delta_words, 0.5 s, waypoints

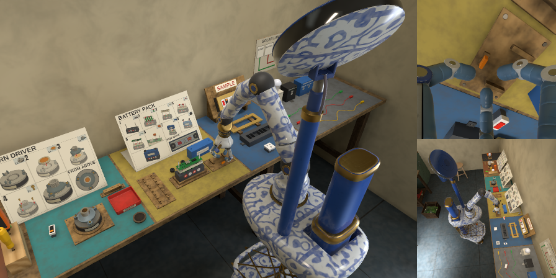R 73 1091 1224, -2 100 1, -58 -1 81, 31, tips 0 -24 132, 20 12 133, -20 11 132. Base. Camera 1138, 0 62 78, 100 0 0

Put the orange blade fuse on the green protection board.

R left 2 down 28 near 6 tipaway 1 close 12t500503500i498498500m502499500 B500500500
